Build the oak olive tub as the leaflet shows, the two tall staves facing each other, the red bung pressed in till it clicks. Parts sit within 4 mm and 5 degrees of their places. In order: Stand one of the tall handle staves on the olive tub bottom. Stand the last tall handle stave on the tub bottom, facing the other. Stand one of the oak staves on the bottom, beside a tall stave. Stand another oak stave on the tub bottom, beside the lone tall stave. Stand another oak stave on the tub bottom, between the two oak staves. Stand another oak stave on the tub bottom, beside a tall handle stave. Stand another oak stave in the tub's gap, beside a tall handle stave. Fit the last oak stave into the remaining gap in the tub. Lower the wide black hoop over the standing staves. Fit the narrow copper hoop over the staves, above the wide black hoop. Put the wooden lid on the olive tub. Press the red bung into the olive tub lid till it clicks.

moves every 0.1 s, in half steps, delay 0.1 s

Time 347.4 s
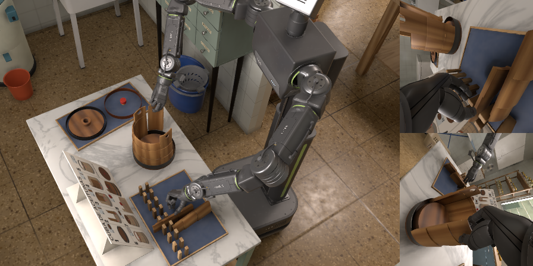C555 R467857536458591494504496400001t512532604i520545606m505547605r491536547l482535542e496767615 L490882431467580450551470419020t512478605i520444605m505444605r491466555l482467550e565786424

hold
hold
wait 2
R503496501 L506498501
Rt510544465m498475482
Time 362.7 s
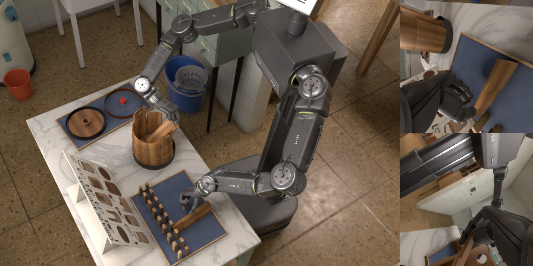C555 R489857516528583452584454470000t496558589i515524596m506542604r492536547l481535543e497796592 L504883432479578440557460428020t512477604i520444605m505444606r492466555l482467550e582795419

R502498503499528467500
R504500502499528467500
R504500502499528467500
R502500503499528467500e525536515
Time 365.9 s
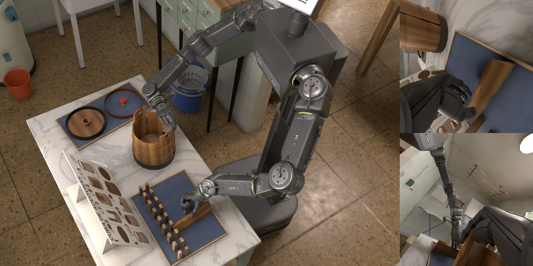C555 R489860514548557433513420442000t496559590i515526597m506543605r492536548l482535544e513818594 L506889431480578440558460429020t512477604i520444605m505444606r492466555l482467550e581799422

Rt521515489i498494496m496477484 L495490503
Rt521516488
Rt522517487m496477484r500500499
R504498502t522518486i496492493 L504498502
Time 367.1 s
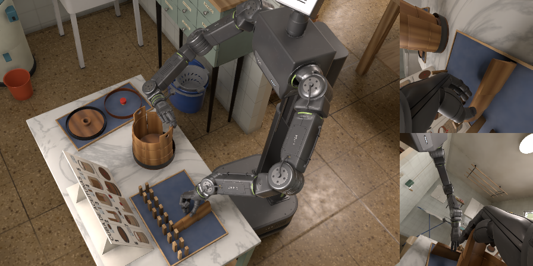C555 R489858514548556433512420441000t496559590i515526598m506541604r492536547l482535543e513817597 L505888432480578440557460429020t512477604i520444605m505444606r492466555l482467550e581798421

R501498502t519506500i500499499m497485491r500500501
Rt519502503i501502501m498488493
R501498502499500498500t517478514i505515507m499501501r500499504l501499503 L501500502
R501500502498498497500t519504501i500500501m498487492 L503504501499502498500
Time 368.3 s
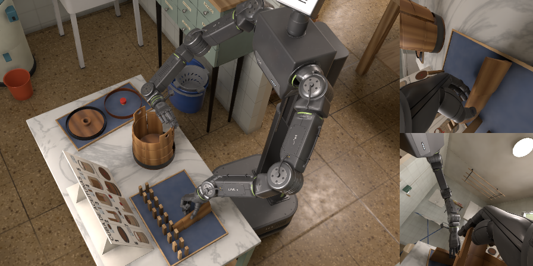C555 R489857514552551431509417445000t497548597i519538604m507547608r492534553l482533548e510815593 L506892430480577440557459428020t512477604i520444605m505444606r492466555l482467550e580799422

Ri496491494r500500498l500500498
Rt516510495
Rt516511494i497493495r500501498l500501499
Rt516512493
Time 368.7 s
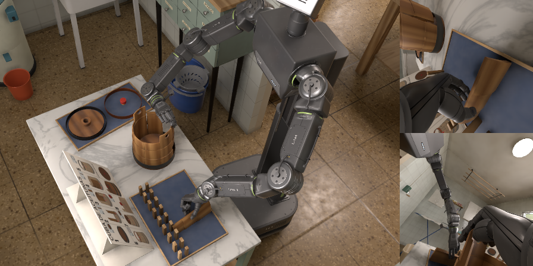C555 R489857514552551431509417445000t500560591i516528599m505539603r492534551l482534545e510814594 L506892431480577440557459428020t512477604i520444605m505444606r492466555l482467550e580799422

Rt517513491m497483488l500501499 L501498502
R504502502499500498500i497493495r500501499
R503498501t518514490
R503492501t518514489i497492494m497483488
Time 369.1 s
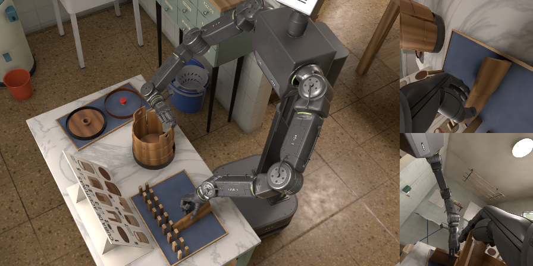C555 R489857514552550431509417446000t499560591i515528599m505538603r492535549l482535544e510814594 L506892431480577440557459428020t512477604i520444605m505444606r492466555l482467550e580799422

R503492501t518515489m497482488r499500499l500500499
Rt518515488i497493495
Rt519516487m497482487
Rr500500499
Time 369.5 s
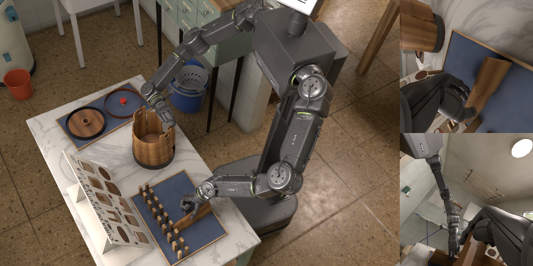C555 R489856514553550431508416446000t499561591i514524596m505538603r491536548l482535544e510814594 L506892431480577440556459428020t512477604i520444605m505444606r492466555l482467550e580799422

Rt519516488m497483488
Rt517510494i499497498m498486491r500501498l500501499
R503498501500498500500t516504499i500501500m498490494l500501498 L503502501
R504496499498496501500t515501502i501502501m498491495 L504504499
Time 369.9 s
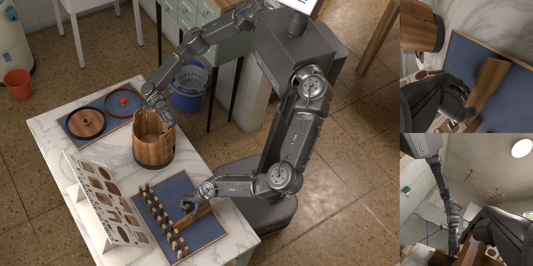C555 R489856514552550431508416446000t499560591i515525598m505538602r491536547l481535543e510814594 L506892431480577440557459428020t512477604i520444605m505444606r492466555l482467550e580799422

Rt516506498i500501500m498489493 L506508498
Rt513478513i505516508m500504503r500499503l501499503 L506508498
Rt514488509i504511506m499499500r500498504l501498504 L506510498
R506498501t514490507 L505508497
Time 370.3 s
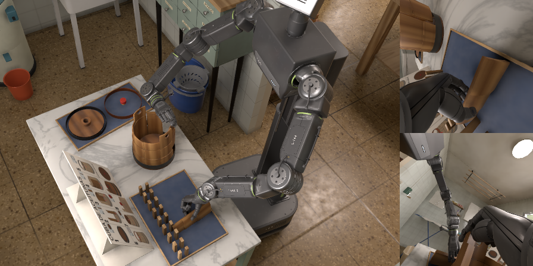C555 R489856514553550432509416446000t499555595i517533602m506539604r491536547l482535543e509814594 L506893430480577440557459428020t512477604i520444605m505444606r492466555l482467550e581800423

Rt514492506r500499503l501499502 L505506497
Rt514494505i499499499m499497498l500500502
Rt515498504i499497498m499496497
Rt515502502i498495498m499494496
Rt516509497i498492496m499490493l501500500
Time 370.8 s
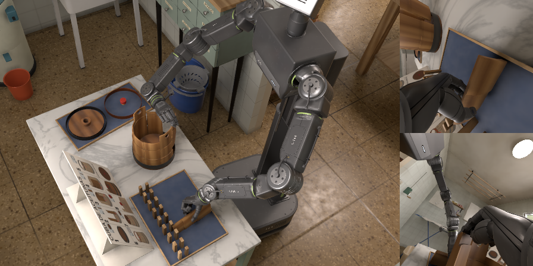C555 R489856514553550432509416446000t498554594i518535602m505538604r491534551l482534547e510814594 L507894429480577440557459428020t512477604i520444605m505444606r492466555l482467550e581801423

Rt515504500i499496498m499493495r500500499l501500499
Rt514494505i501503501m500499498r500500498l501501498
R504498502t514495505i501505502m501499498l500500498
R504498502500498500500t513493506i501505503m501500499r500501498l500500498
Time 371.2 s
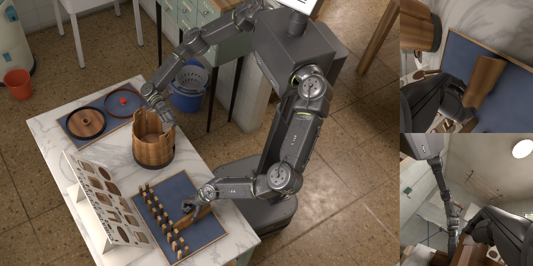C555 R489856514553550432509416446000t498555594i517531600m505538603r491534551l482534546e510814594 L507894429480577440556459428020t512477604i520444605m505444606r492466555l482467550e581801423

Rt512494505i500501501m501500499r500501498l500500498
Rt510488508i501502501m501502500r500501498
Rt510481510i502505502m502506501r500501498l500501498
Ri502505502r500501500l500500501
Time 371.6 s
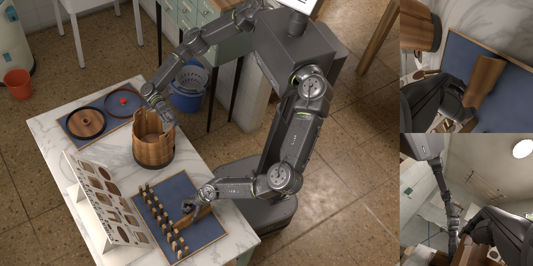C555 R490856514554550432510416446000t500554594i518535603m506539603r492535548l482534544e509814594 L507894429480577440557459428020t512477604i520444605m505444606r492466555l482467550e581801423

Rt509482509r500499502l500499502
Rr500499504l501499503
Rm503506501
Ri500499500 Lt500502500i500498500m500498500
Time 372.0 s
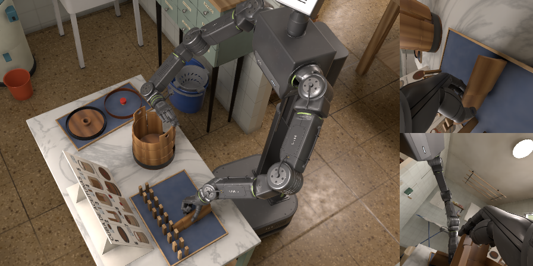C555 R490855514554550432510416446000t501553595i520540605m506540602r492535550l482534545e509814594 L507894429480577440557459428020t512477604i520444605m505444606r492466555l482467550e581801423

Rt508482509m503506501 L502488503t500507500i500492500m500492500
L502472503t500513500i500487500m500487500
L502442506t500517500i500484500m500484500
Rt507483508 L501418512498502504500t500518500i500483500m500483500
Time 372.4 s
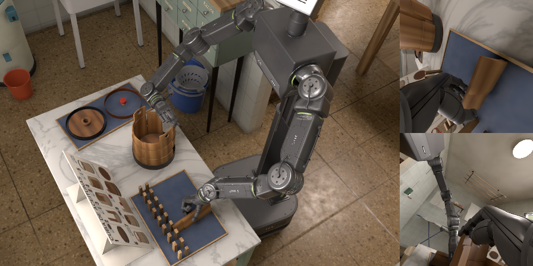C555 R490855514554550432510416447000t501552596i519539604m507542602r492535551l482534546e509814594 L507892429480577440557459428033t512483604i520437605m505437606r492466555l482467550e581800422

Rm503504502 L500424546488508511500t500517500i500484500m500483500
Rt507483507 L499450590476514519500i500489500
L498476625470520530500
Rm503503502 L495490639471524539500
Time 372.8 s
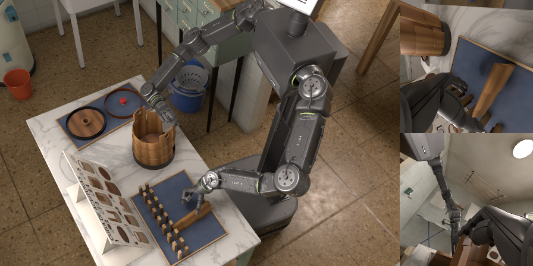C555 R490855514554550432510416447000t501551596i519539604m507543603r492535551l482534546e509814594 L507881436473572436555458428074t512504605i520417606m505417606r492466555l482467550e585797419

Rt507496501i498494497m502497499 L495496642478528546500e503572547
Rt509512489i495485491m500488492r500500499 L495498642485532549500
Rt512522477i493480486m500481486r500500498l500501499 L497498638491536550500
Rt512520484i494486490m500483488l500500498 L498498632498540550500
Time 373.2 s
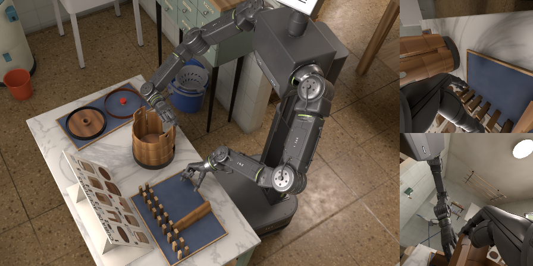C555 R490855514554550432510416446000t501551594i517532601m506543603r492535551l482534546e509814594 L505879461447552433554461426077t512506604i520416606m505415606r492466555l482467550e586809427

Rt517521484i499495497m503482488r500500498 L500498624504544548500
Rt518518489i501503503m503484491r500501498l500500498 L501500618507548546500e514544541
Rt518519488i501502501m502484490 L499500612511550541500e504534538
Rt517514494i501503502m501486493r500501498 L498502608515552536500e493526536
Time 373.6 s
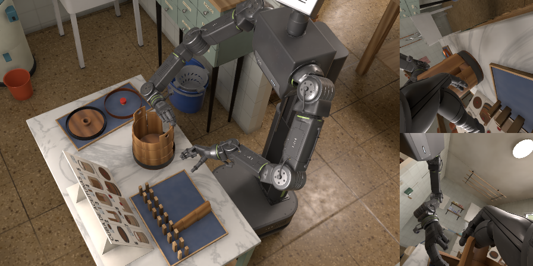C555 R490856514554550432510416446000t497553591i514522595m504540602r492535549l482534544e509814594 L503878484419533451544476413077t512506604i520416606m505415606r492466555l482467550e589819435

Rt516509499i502506504m501489495r500501498l500501499 L498502603517554532500e478518532
Rt515505501i503508505m501491496 L498504600518556529500e454506529
Rt516506500m501490495 L498504593517556525500
Rt517511496i500501500m501486492 L496502583515554519500
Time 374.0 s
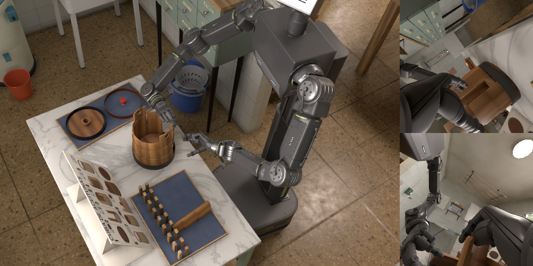C555 R490855514554550432510416447000t497552594i516528599m503542604r492536547l482535542e509814593 L502877504403516481518493402077t512506604i520416606m505415606r492466555l482467550e586823441

Rt520517491i499496498m503483490 L497502563512544514500
Rt520521487i498494497m502481488 L496500544508532509500
Rt519521486m499481487 L500500524505518504500
Rt516510497i501502501m499488493
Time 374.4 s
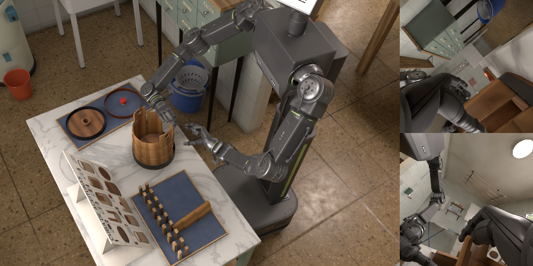C555 R489856514554550432510416446000t499553594i516528599m505541604r492536546l482535542e509814593 L501877517401507509491501400077t512506604i520416606m505415606r492466555l482467550e574821446

Rt515498504i502508504m499494497 L504498502500504500500
Ri502508504m499494498r500499501l500500501
Rr500499502
Rt515505500i500499500m499490495l501499502
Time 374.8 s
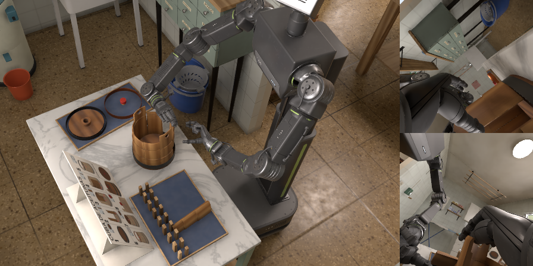C555 R490855514554550432510416447000t499552596i517533601m505541605r492536547l482535542e509814593 L501877519401506514486502401077t512506604i520416606m505415606r492466555l482467550e572821446

Rt515508498i499497498m499488493 L500500500
Rt514505500i500498499m498490494
Rt513494505i502504502m499496498r500500501l500500501 L498500501500496500500
Rt513496504m498495497 L491500504500490500500
